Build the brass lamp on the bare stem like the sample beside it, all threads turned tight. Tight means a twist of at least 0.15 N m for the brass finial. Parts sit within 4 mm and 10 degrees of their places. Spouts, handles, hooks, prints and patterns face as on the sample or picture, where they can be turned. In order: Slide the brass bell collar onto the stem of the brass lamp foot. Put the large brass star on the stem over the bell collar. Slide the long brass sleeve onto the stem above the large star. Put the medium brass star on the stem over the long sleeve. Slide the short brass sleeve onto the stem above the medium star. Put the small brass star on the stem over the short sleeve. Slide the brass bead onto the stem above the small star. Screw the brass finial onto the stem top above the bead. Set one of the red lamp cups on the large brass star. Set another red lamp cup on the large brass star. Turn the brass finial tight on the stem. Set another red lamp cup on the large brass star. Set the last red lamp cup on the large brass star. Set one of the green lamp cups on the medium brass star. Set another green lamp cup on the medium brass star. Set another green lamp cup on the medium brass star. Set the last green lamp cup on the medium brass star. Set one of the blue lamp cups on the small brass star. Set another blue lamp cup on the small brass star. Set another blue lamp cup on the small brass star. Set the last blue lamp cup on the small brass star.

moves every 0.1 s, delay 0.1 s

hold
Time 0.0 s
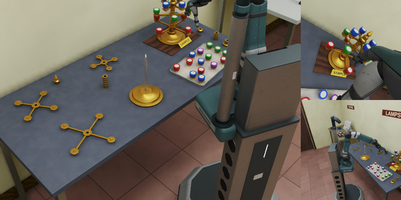C541 R554745686500600500465500594096t515488623i524605624m506606625e597659584

hold
Ri501500500
Ri502500500m501500500
Rm502500500
Rm502500500
hold
Ri501500500
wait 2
R500497500
R500491500e500491500
R500483500e500482500
R500476500e500477500
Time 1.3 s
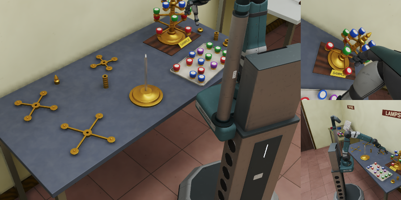C541 R553741686500600500465500594096t515488623i524605624m506606625e597656584

R500473500e501478498
R500475500e501479499
R500479500e500479500
R500481500e500479501
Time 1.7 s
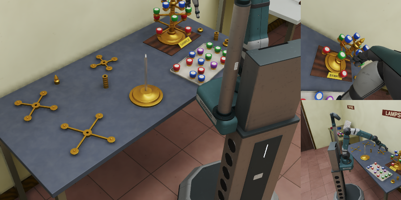C541 R553730686500600500465500594096t515488623i524605624m506606625e597647584

R500481500e500479500
R500483500e500479501
R500490500e499485502
hold
